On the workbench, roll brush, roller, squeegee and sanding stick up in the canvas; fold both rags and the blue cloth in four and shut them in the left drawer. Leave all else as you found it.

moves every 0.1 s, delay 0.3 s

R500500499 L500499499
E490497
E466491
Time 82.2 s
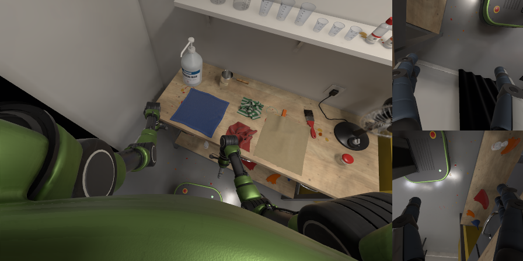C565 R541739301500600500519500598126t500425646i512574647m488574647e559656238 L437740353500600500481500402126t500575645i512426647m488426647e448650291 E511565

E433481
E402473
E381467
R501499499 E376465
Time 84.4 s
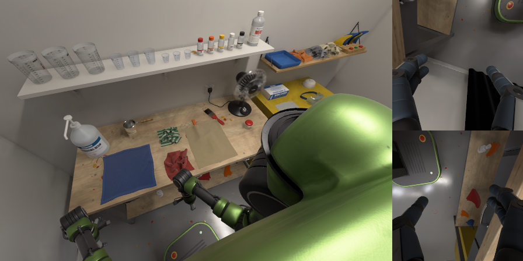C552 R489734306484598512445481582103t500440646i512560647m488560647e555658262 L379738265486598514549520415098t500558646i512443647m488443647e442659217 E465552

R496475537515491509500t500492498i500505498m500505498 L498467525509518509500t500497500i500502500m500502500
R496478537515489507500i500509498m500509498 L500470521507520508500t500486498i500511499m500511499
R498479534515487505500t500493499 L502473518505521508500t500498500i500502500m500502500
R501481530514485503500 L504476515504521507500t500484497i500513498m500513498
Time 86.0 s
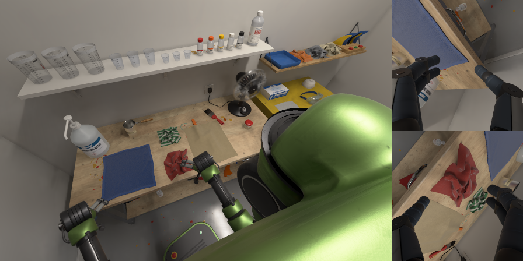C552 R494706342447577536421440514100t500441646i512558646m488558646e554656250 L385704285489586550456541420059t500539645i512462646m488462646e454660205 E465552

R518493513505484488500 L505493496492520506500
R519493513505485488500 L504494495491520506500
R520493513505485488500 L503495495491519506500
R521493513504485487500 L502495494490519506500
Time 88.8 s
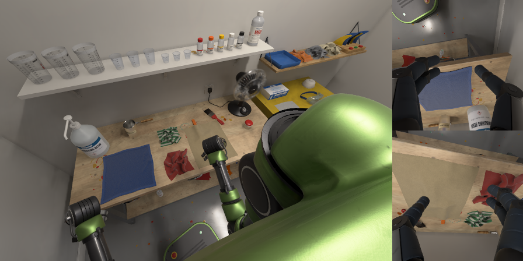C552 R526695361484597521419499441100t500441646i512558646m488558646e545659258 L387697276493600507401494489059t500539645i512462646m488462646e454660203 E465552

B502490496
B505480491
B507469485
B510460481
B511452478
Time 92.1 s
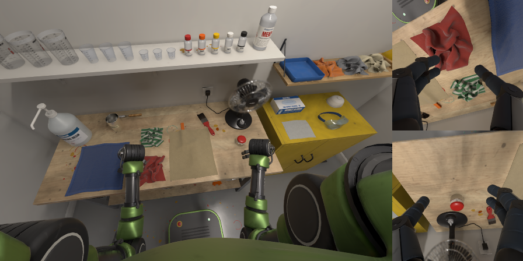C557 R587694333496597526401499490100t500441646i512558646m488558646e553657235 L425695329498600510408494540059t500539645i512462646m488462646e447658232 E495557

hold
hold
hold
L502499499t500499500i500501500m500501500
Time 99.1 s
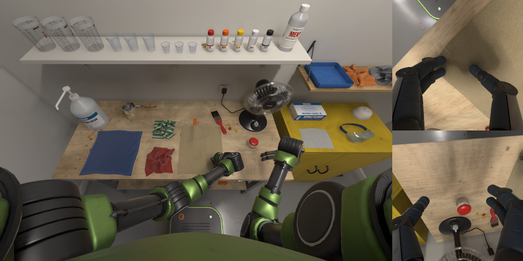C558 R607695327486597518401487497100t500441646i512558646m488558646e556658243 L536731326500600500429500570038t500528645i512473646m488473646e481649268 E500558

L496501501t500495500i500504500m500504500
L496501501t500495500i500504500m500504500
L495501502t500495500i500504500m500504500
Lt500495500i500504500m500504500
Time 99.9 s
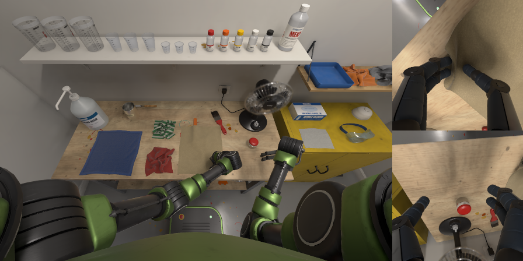C558 R607695327486597518401487497100t500441646i512558646m488558646e556658243 L534731328500600500429500570017t500517645i512483646m488482646e480649268 E500558

L496501500t500496500i500504500m500504500
Lt500496500i500504500m500504500
L498501499t500496500i500504500m500504500
Lt500496500i500504500m500504500
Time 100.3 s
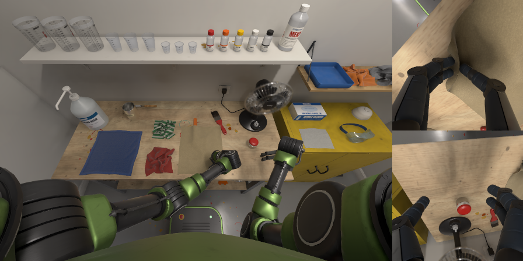C558 R607695327486597518401487497100t500441646i512558646m488558646e556658243 L534732329500600500429500570007t500511645i512487646m488487646e479649269 E500558

Lt500496500i500504500m500504500
Lt500496500i500504500m500504500
Lt500495500i500505500m500504500
Lt500499500i500505500m500505500
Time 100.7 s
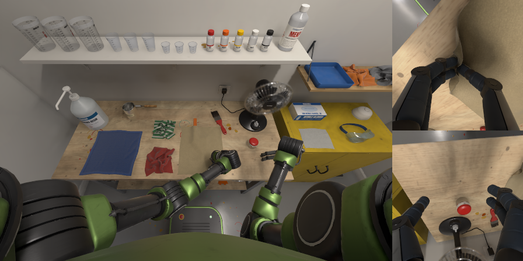C558 R607695327486597518401487497100t500441646i512558646m488558646e556658243 L533732329500600500429500570000t500507645i512492646m488491646e479649269 E500558

Lt500500499i500506499m500506499
Li500502499m500507499
Lt500497499i500503499m500502499
Lt500484493i500511495m500510495
Lt500473484i500520489m500519489
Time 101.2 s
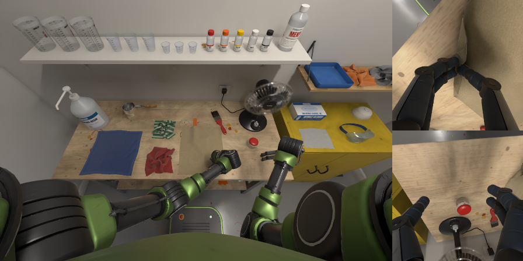C558 R607695327486597518401487497100t500441646i512558646m488558646e556658243 L533731329500600500429500570000t500508646i512494647m488494647e479649269 E500558

Lt500467477i500527484m500526484
Lm500526485
Li500526485
Lt500470479
hold
L498499499
L498493499
L497485500
L496475503
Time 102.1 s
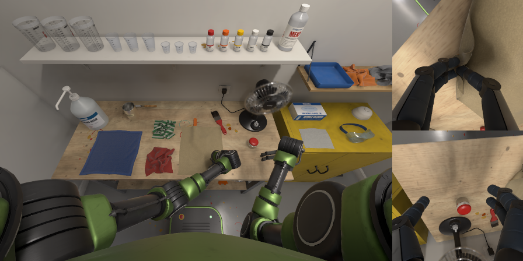C558 R607695327486597518401487497100t500441646i512558646m488558646e556658243 L533732329500600500429500570000t500504645i512495646m488495646e479649269 E500558

L494469505
L491466507500500499500
L488466508499500498500
L485467511498500497500
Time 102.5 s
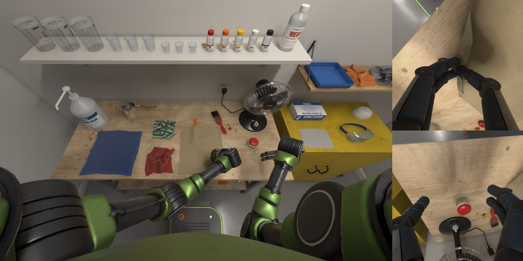C558 R607695327486597517401487497100t500441646i512558646m488558646e556658243 L532726330500600500429500570000t500504645i512495646m488495646e478650268 E500558

L483469514498500497500
L481472516498500497500
L479474517498500496500
L477476518497500496500
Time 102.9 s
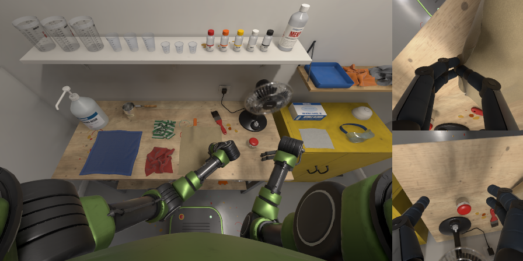C558 R607695327486597518401487497100t500441646i512558646m488558646e556658243 L529716333502600499429503570000t500504645i512495646m488495646e474652267 E500558

L476479519498500497500
L477483518498500497500
L480486516
L484490512499500498500
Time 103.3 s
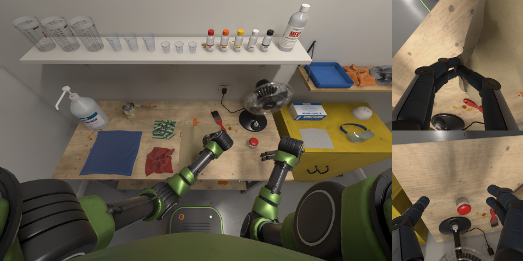C558 R607695327486597518401487497100t500441646i512558646m488558646e556658243 L522705340507600495429509570000t500504645i512495646m488495646e470652268 E500558

L488493509
hold
L496498501
hold
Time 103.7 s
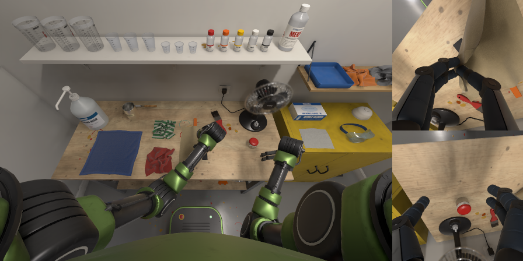C558 R607695327486597518401487497100t500441646i512558646m488558646e556658243 L515701345510599494429512570000t500504645i512495646m488495646e468652270 E500558

L499499499
hold
hold
hold
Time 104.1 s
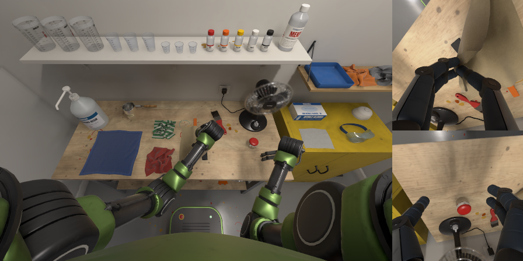C558 R607695327486597518401487497100t500441646i512558646m488558646e556658243 L514700346510599493429512570000t500504645i512495646m488495646e467652270 E500558

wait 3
L492499504499500498500
L484500510498500496500
L474500517498500493500
L468501522498500491500
L464500525498500491500
R499499499 L462500526497500491500
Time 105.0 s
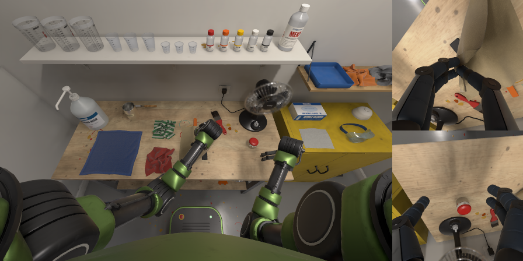C558 R607695327486597518401487497100t500441646i512558646m488558646e556658243 L512700348512599492429514569000t500504645i512495646m488495646e466652271 E500558

L462500526497500491500
L462501525497499490500
L463501525498499490500
L463501526498500490500
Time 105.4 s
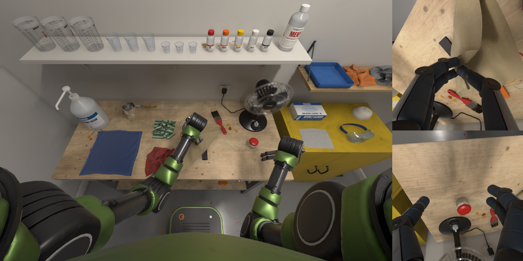C558 R607695327486597518401487497100t500441646i512558646m488558646e556658243 L501701356522597489431524569000t500504645i512495646m488495646e462652273 E500558

L463500526498500491500
L463500526498500491500
L466500523498500492500
L471500520498500492500
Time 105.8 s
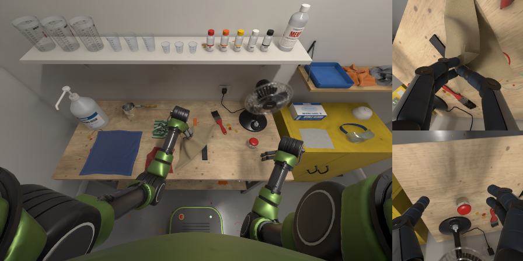C558 R607695327486597518401487497100t500441646i512558646m488558646e556658243 L488701365534593486435534567000t500504645i512495646m488495646e457651279 E500558

L477500515498500494500
L483500510499500496500
L490500505
hold
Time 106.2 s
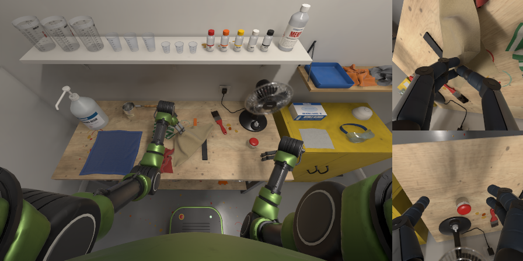C558 R607695326486597518401487497100t500441646i512558646m488558646e556658243 L477701374544588483439543566000t500504645i512495646m488495646e452648286 E500558

L499499500
hold
hold
hold
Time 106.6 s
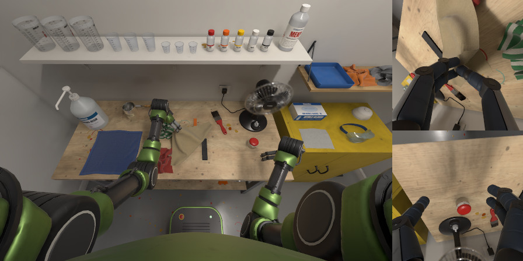C558 R607695326486598518401487497100t500441646i512558646m488558646e556658242 L473702377547586482441546566000t500504645i512495646m488495646e450647289 E500558

hold
hold
hold
L501499499
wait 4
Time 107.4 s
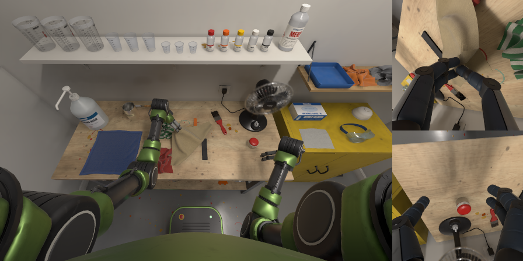C558 R607695326486598518401487497100t500441646i512558646m488558646e556658243 L473701377547587482440546566000t500504645i512495646m488495646e450647289 E500558

Rt500497501i500502501m500502501
Rt500492501i500508501m500508501
Rt500488500i500512500m500512500 L499500498
Rt500488499i500512499m500512499
Rt500492499
Ri500504500m500504500
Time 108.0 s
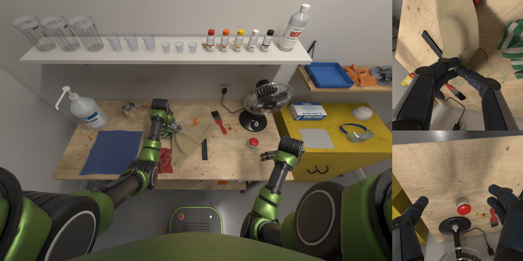C558 R607695326486598518401487497107t500437646i512561647m488561647e556658243 L473701377547587482440546566000t500504645i512495646m488495646e451647289 E500558

hold
hold
R489500501499500500500t500505500i500495500m500495500
R477501503t500512500i500488500m500488500
R461502506498500499500t500512500i500488500m500488500
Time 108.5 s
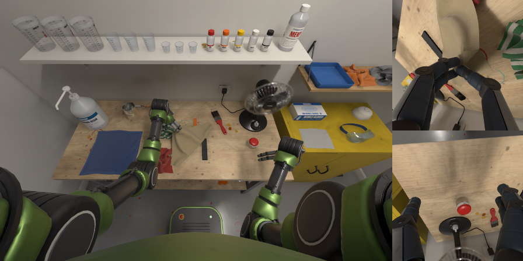C558 R607695326486598518401487497126t500425645i512574646m488574646e556658242 L473702377547587482440546566000t500504645i512495646m488495646e450647289 E500558

R451503508498500499500t500511500i500489500m500489500
R445505511497500499500t500511500i500489500m500489500
R443507512497500499500t500511500i500489500m500489500
R443509513497500499500t500511500i500489500m500489500
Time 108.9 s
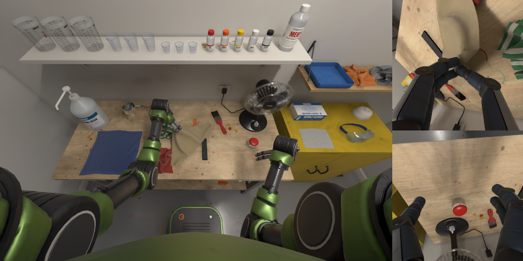C558 R601696328487598516401487497110t500435646i512563647m488563647e556658241 L473702377547587482440546566000t500504645i512495646m488495646e450647289 E500558

R444510514498500499500t500511498i500489498m500489498
R445511514498500499500t500511493i500489493m500489493
R445512515497500499500t500512488i500488488m500488488
R445513515t500511491i500492494m500492494 L500499499
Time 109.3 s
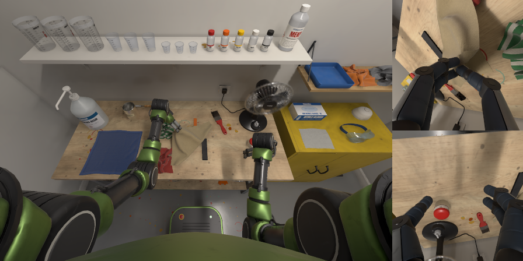C558 R581698332489599513401489498084t500448646i512550647m488550647e557658241 L473702377547587482440546566000t500504645i512495646m488495646e451647289 E500558

R446513517497500499500t500512498i500492499m500492499
R447514517497500499500t500504494i500496493m500496493
R447515518497500499500i500498493m500498493
R447516518497500499500i500500494m500500494
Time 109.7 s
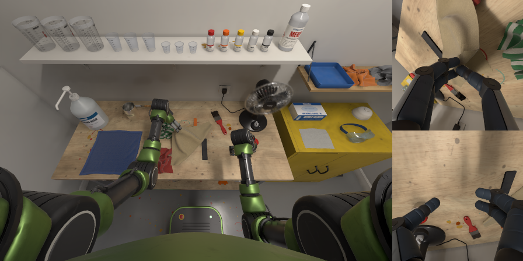C558 R564702337491599510400491498057t500462637i512536638m488536638e557658246 L473702377547587482440546566000t500504645i512495646m488495646e450647289 E500558

R448516518497500499500t500506497i500497499m500497499
R448516520497500498500t500500499i500500499m500500499
R449516522497500498500t500498500
R450518523498500497500
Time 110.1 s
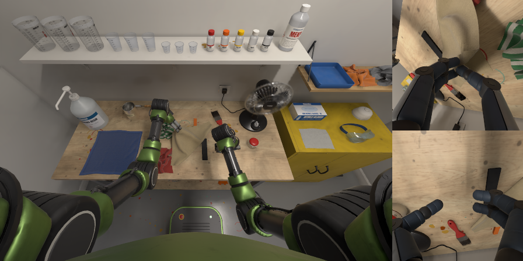C558 R543708344493600506400493499046t500468630i512531631m488531631e554657257 L473702377547587482440546566000t500504645i512495646m488495646e451647289 E500558

R454522522498500497500
R467528516498500497500 L500499499
R481532509498500498500
R492530502
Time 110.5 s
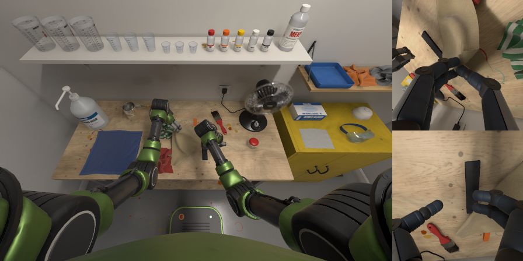C558 R525715352496600502400496499045t500468629i512531631m488531631e545653271 L473702377547587482440546566000t500504645i512495646m488495646e451647289 E500558

R498523500
R501514499
hold
hold
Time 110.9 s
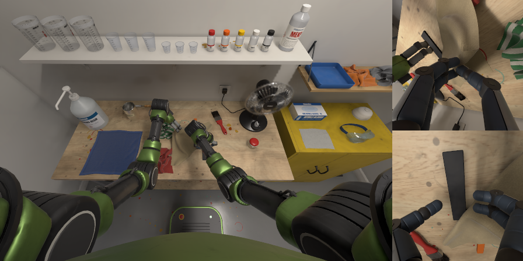C558 R517724356500600500400500499046t500468630i512531630m488531630e538648281 L473702377547587482440546566000t500504645i512495646m488495646e451647288 E500558

hold
hold
hold
R501499498
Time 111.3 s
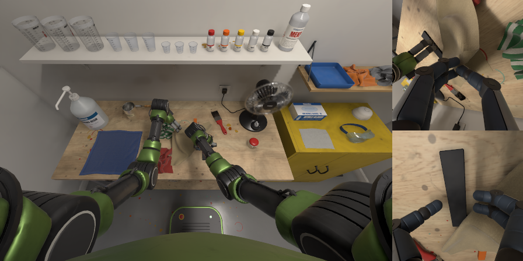C558 R516729356500600500400500499046t500468630i512531630m488531630e537648283 L473702377547587482440546566000t500504645i512495646m488495646e451647289 E500558

R502499498
hold
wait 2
R501503499
R501507498
